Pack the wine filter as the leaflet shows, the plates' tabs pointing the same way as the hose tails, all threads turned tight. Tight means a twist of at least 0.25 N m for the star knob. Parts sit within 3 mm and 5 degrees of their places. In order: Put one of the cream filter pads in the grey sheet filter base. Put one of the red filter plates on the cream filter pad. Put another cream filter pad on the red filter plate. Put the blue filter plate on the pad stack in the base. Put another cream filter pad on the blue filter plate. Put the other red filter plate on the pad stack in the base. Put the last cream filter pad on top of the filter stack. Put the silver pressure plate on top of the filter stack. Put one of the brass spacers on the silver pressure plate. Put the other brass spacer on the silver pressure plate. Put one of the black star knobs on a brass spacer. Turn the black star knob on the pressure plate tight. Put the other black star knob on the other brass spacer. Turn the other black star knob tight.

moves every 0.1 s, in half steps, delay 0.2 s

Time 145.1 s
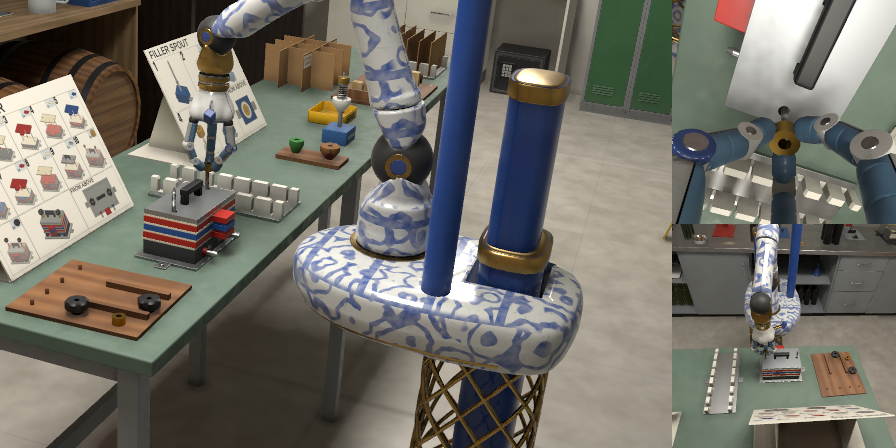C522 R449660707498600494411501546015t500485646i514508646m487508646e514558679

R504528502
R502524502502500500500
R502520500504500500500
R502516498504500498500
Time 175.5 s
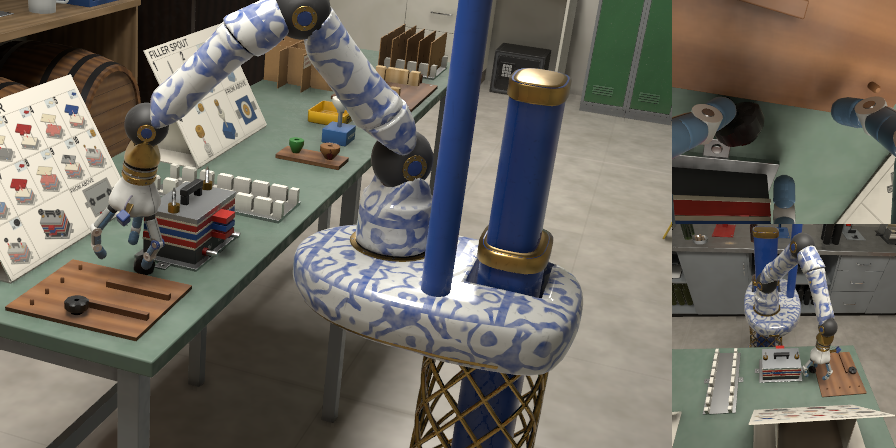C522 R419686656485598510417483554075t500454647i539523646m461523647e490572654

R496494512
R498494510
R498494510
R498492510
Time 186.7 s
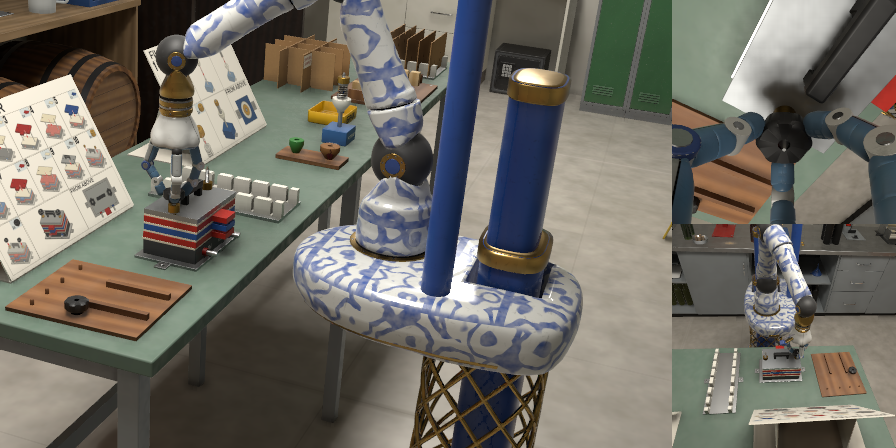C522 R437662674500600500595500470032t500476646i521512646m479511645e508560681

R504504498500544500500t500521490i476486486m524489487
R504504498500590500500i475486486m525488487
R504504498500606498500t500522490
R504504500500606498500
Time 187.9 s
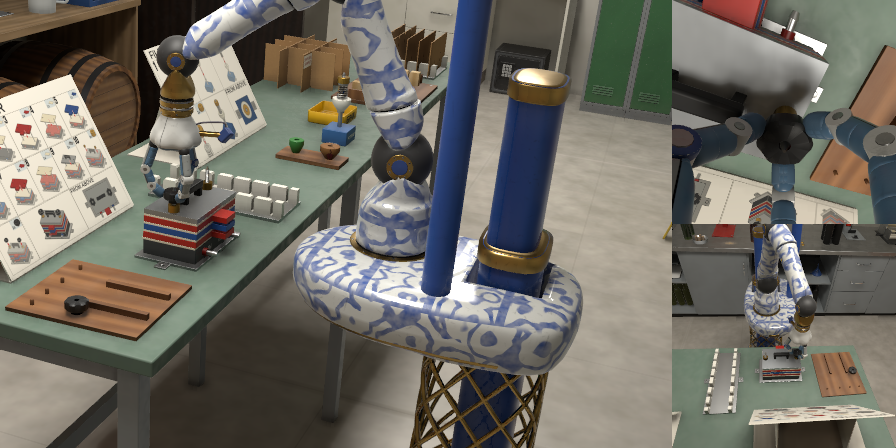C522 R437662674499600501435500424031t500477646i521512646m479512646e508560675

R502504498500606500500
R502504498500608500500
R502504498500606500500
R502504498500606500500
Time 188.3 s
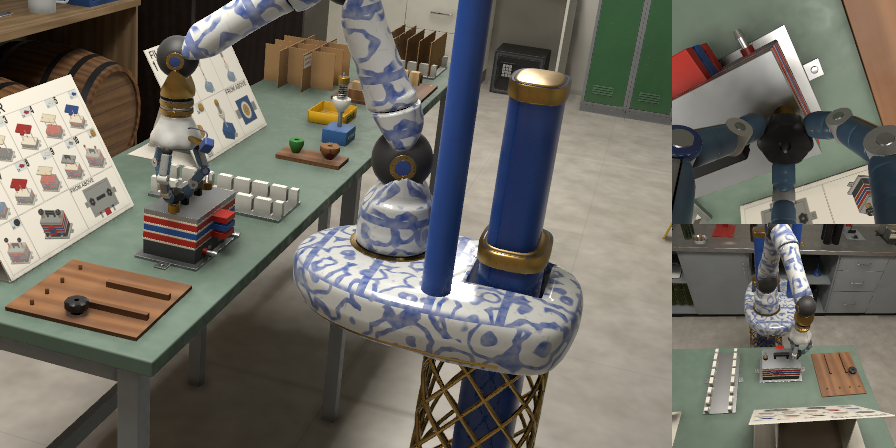C522 R437662674500600500400500495031t500477646i521512646m479512646e508560672

R500504498500608500500
R500504500500608500500
R500504500500606502500
R500504500500606502500
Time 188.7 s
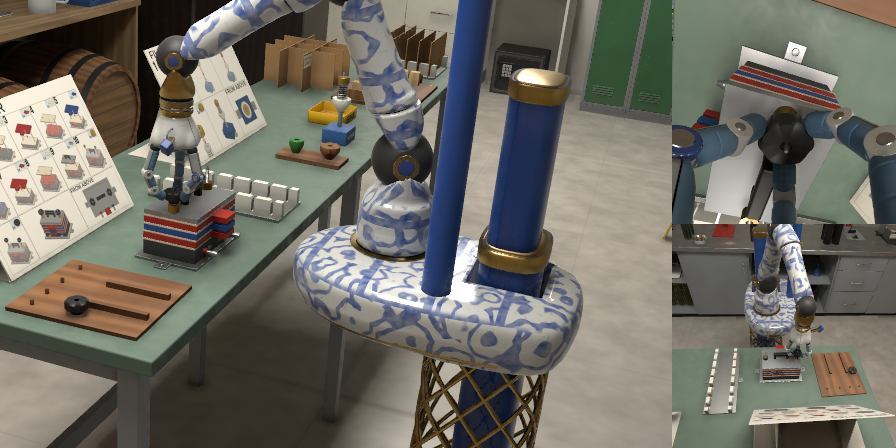C522 R437662674500600500428500569031t500478646i522512646m479512646e508560670

R502504500500608500500
R502504502500608500500
R502504502500606500500
R502504502500606500500
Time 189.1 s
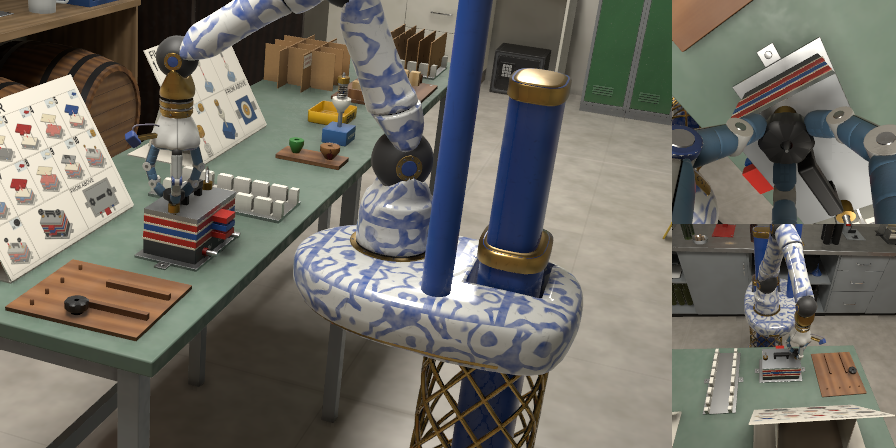C522 R437662673500600500501500600031t500478646i522512646m480512646e508560668

R502504502500608500500
R502504502502600500500
R502504502502562500500
R502504502500522500500
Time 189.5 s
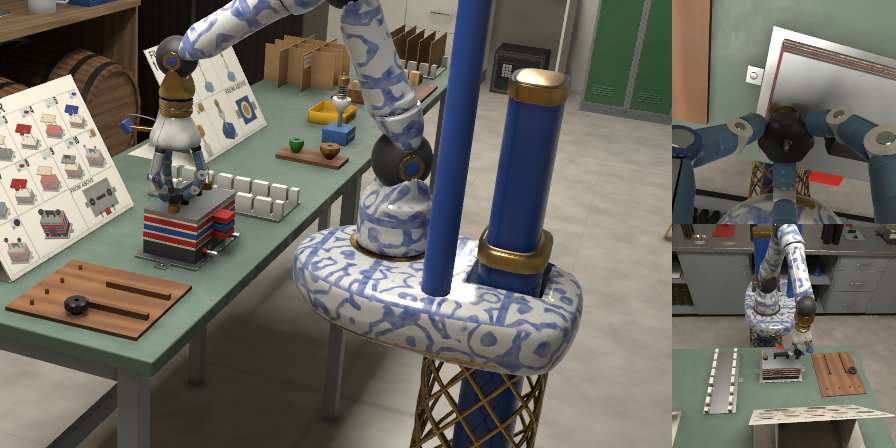C522 R437662673500600500572500570031t500477646i522511646m480512646e508560665

hold
hold
R504502502t500511495i486493494m513493494
R504498502t500499500i499500500m501500500
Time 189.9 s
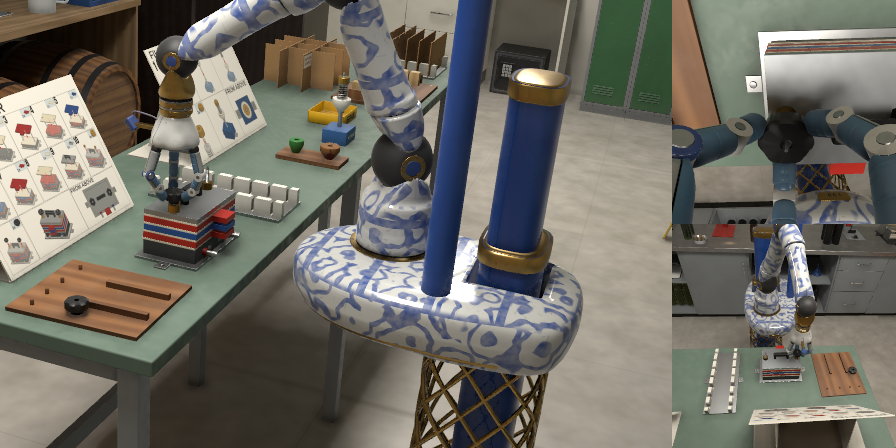C522 R437662673500600500578500563031t500477646i522511646m480512646e508560665

R502488502i501500500m499500500
R502478502500492500500t500499500i501501500m499501500
R502482502500452500500t500500499i501501499m499501499
R500494500500408498500i501501500m498501500
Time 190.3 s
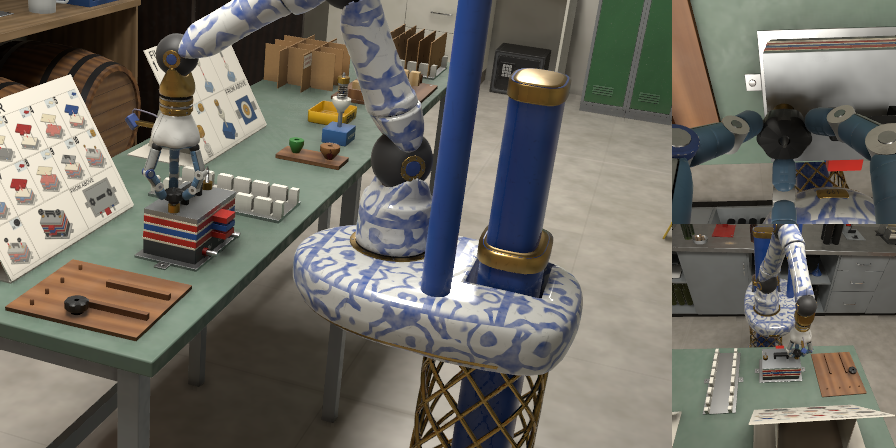C522 R437660674500600500576500565035t500474647i524512646m479512646e509560665

R498500500500390498500t500498500i501501500
R500500500500386500500t500498501m498501501
R500498500500386500500t500498501i500501501m498501501
R500500500500386498500i500501500
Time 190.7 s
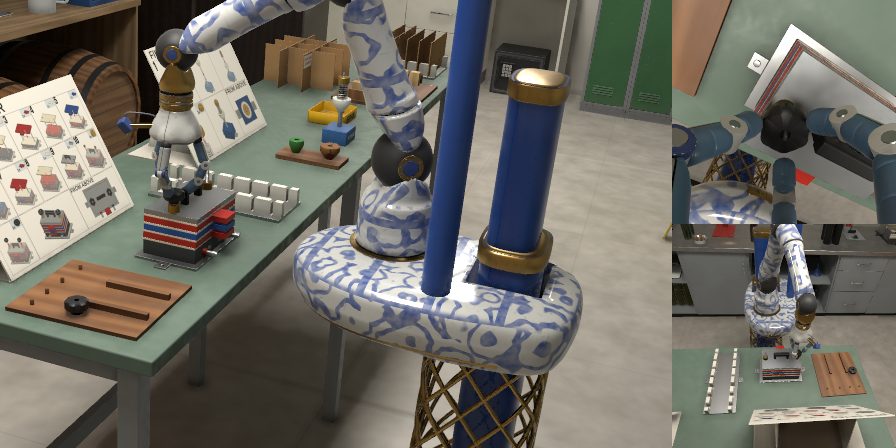C522 R437659674500600500508500600038t500473646i525513646m477513646e509559668

R500500500498386498500t500499500i500501500
R500500500498386498500e500500504
R500500500500386500500
R500500500500386500500
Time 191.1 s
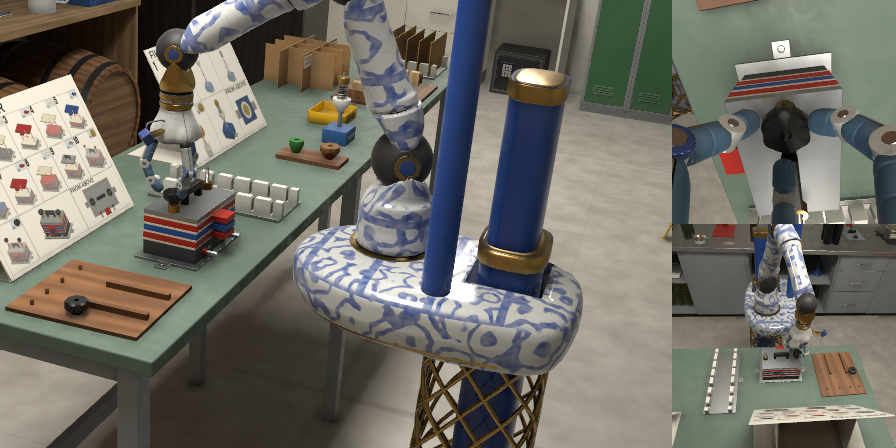C522 R437659674500600500428500570040t500472647i525514646m476514647e509559669

R500500502500386498500
R500500500500386498500
R500500498500386498500
R500500500500386498500
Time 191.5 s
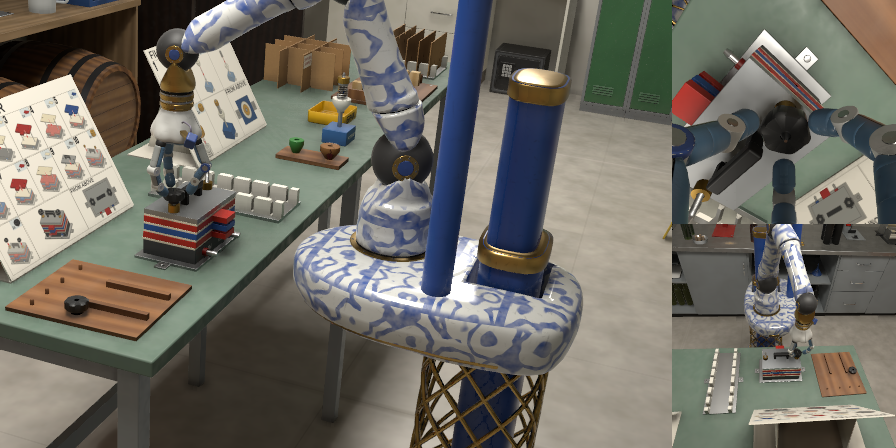C522 R437659674500600500401500489040t500472647i525514646m476514647e509559672

R500500500498386500500
R500500500498386500500
R500500500500386498500
R500500500500388498500
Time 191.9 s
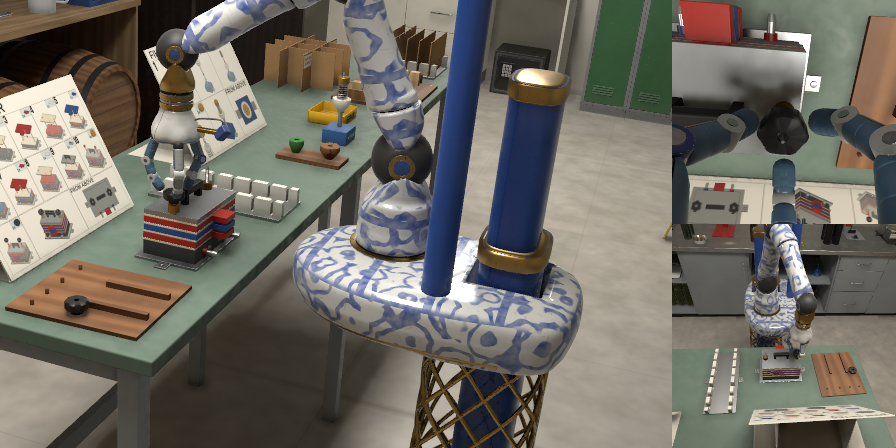C522 R437659674500600500446500416041t500472647i525514646m476514647e510559674

R500500500500386500500
R502498500500386500500
R500498500500386500500
R500500500500386500500
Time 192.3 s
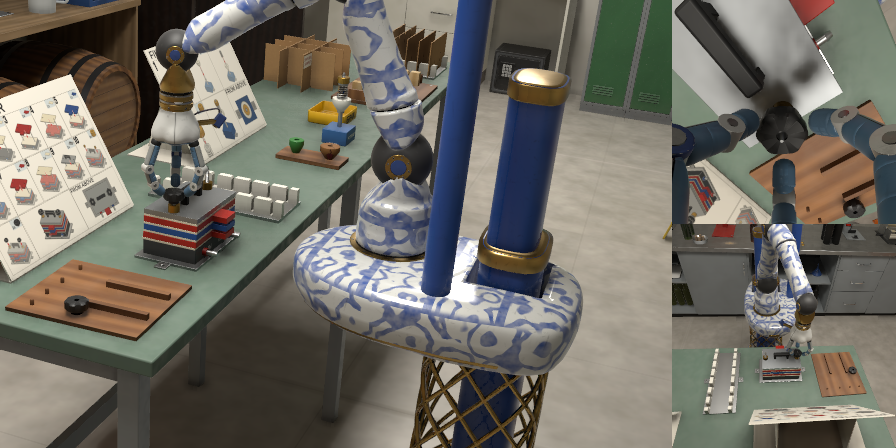C522 R438659674500600500531500405041t500472647i525514646m476514647e509559676

R500500500500386500500
R500500500500394498500
R500506500500436498500
R500510500498478500500
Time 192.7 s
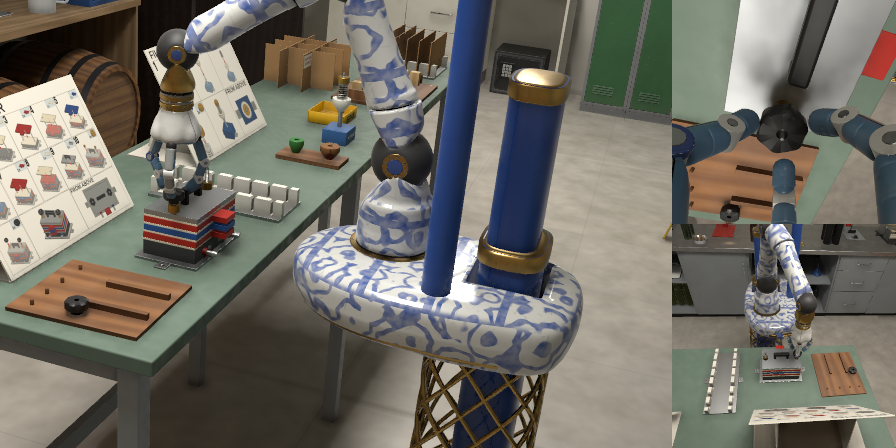C522 R437659674500600501592500461041t500472647i525514646m476514647e509560679

hold
hold
hold
R500504500t500505500i496498500m505497500
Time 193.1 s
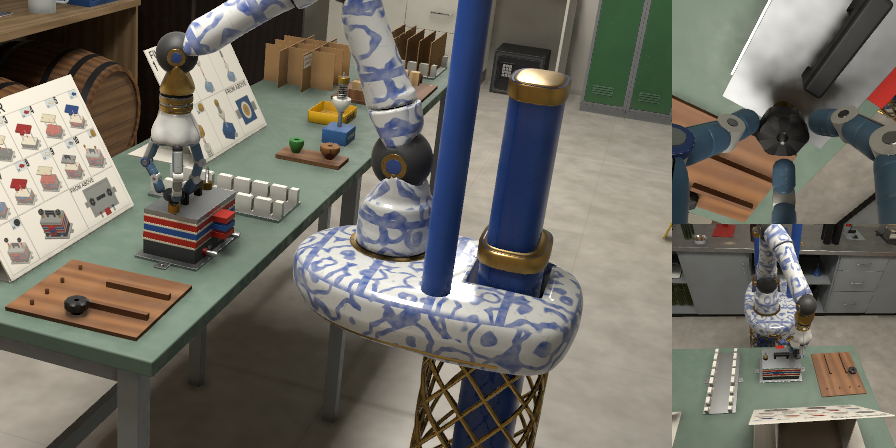C522 R437661674500600500596500470041t500472647i525514646m476514647e509560680

R500508500500504500500
R500506500500516500500t500501500i496498500
R502502500500530500500i501500500
R502502500502538500500t500510497i490494496m510494496
